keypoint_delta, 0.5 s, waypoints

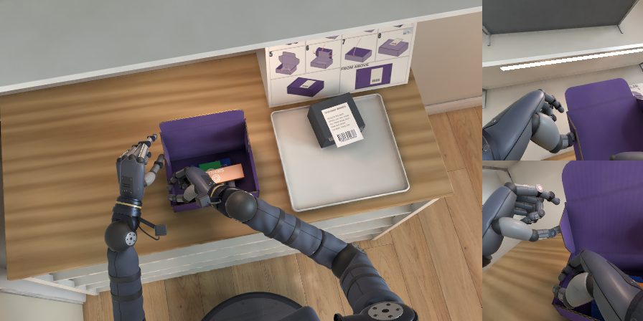R -173 1236 337, -76 63 -17, -23 -1 97, 3, tips 18 32 123, 17 57 123, 7 44 72, -10 40 65, -21 40 58. L -196 1115 409, 40 43 81, 18 83 -53, 28, tips 15 -18 124, 15 -78 126, 6 -43 74, -10 -40 66, -21 -39 60. Base. Camera 2115, 1 95 32, 100 -1 0

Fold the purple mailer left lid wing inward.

R500508501504502493501502507t496496501i498508503m500500500r500500500l500500500 L481493534537520443532550460t502500501i500500500m499500500r500500500l500500501 B500500500
